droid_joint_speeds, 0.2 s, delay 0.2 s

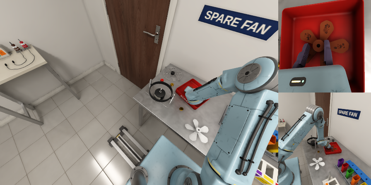R joints -17 45 13 121 -147 50 -36, 587 188 33, 75 -6 -66, -8 -100 0, 42. Torso joints 485. Camera -7 232 661, 42 38 -83, 67 -74 0

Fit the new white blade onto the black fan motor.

[0.01, -0.16, 0.00, 0.04, 0.14, -0.12, -0.08, 0.42, 0.000]
